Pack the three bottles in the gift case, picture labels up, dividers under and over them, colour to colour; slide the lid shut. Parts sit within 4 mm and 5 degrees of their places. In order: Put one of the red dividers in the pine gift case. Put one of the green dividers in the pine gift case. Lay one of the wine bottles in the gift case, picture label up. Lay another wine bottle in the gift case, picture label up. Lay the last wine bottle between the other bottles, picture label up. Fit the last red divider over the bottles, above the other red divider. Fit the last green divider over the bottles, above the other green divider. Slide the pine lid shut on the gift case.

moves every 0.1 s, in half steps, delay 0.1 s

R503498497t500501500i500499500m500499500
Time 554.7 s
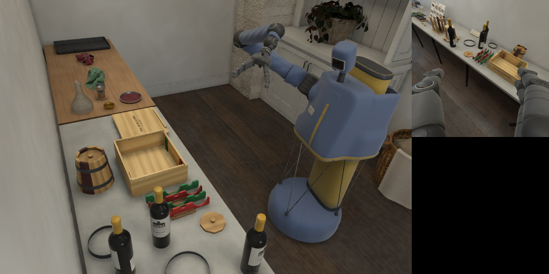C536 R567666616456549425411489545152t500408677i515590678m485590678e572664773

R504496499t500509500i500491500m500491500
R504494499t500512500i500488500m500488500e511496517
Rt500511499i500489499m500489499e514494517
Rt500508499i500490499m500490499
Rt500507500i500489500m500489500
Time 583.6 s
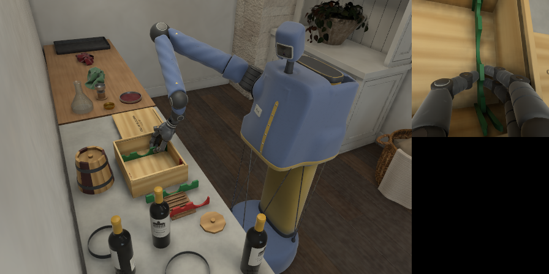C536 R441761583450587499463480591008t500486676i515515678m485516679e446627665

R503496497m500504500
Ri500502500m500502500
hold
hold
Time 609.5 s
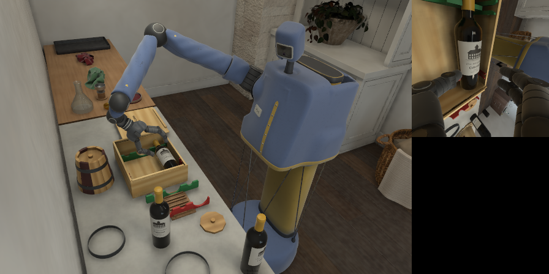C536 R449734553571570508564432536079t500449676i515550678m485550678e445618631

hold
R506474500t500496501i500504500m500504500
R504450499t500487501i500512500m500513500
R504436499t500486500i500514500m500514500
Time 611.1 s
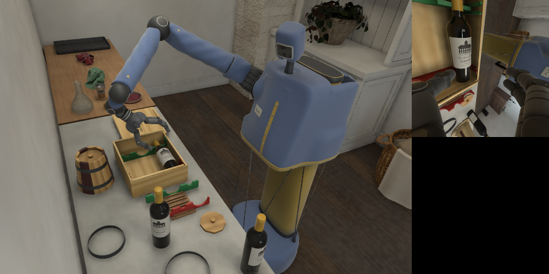C536 R450721553571570508564432536108t500434676i515565678m485564678e450610631

B484515495
B480519494
B477523492
B474526491
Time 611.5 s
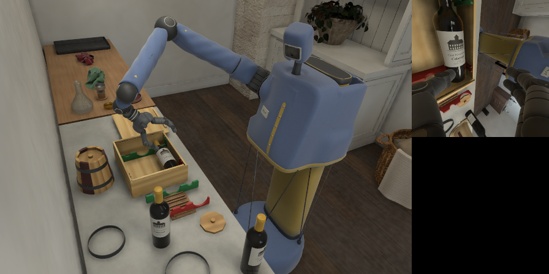C536 R460721553571570507565432535108t500434676i515565678m485564678e459610631

B470530490
B466533489
B463536488
B461538487
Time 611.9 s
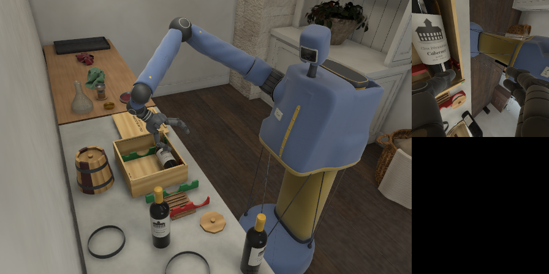C536 R476721552571570505566432533108t500434676i515565678m485564678e477610630

B458542486
B456544485
B453547485
B451549484
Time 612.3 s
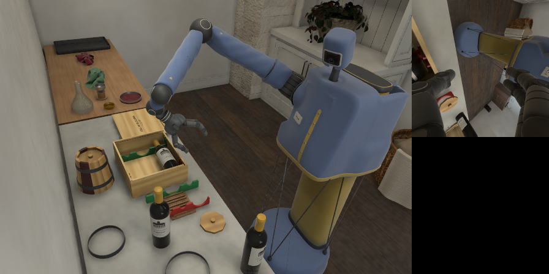C536 R499721550571570502567432530108t500434676i515565678m485564678e502610628

B449550483
B449550483
B447553483
B448552483
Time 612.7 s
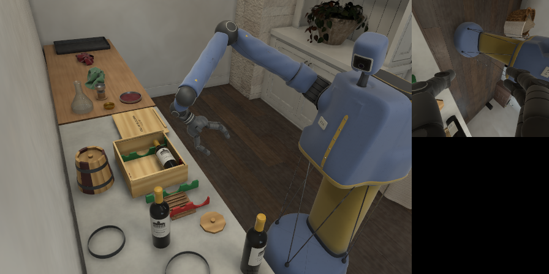C536 R527721546571571498568432527108t500434676i515565678m485564678e533610624

B446554482
B447553482
B446553482
B446554482
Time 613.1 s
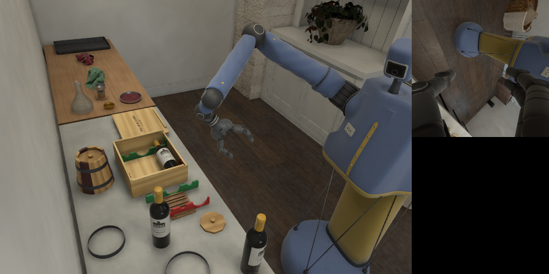C536 R555721541571571495570432523108t500434676i515565678m485564678e565610618

B447553482
B449551483
B449550483
B451549484
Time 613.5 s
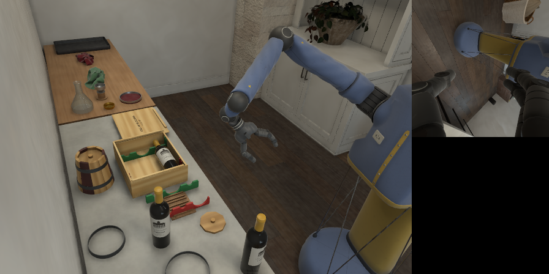C536 R582721534570571491571432519108t500434676i515565678m485564678e597610611

B453547485
B456544485
B457542486
B460539487
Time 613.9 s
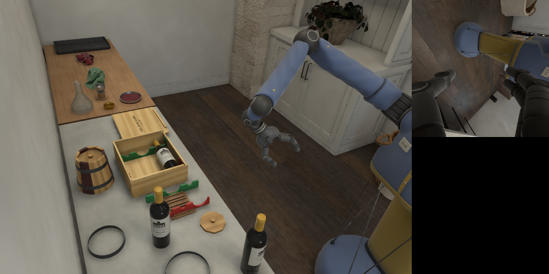C536 R606721527570570488571432516108t500434676i515565678m485564678e625610602

R503496497 B464536488
B466534488
B469531490
B472527491
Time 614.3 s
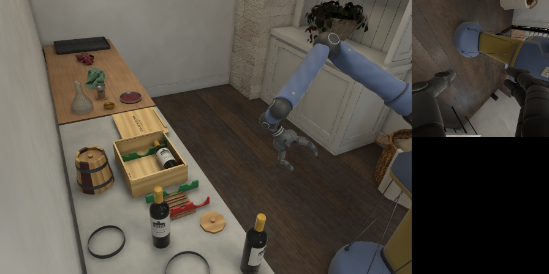C536 R625721520569570485572432513108t500434676i515565678m485564678e647610595

B476523492
B480519493
B484516495
B488512496
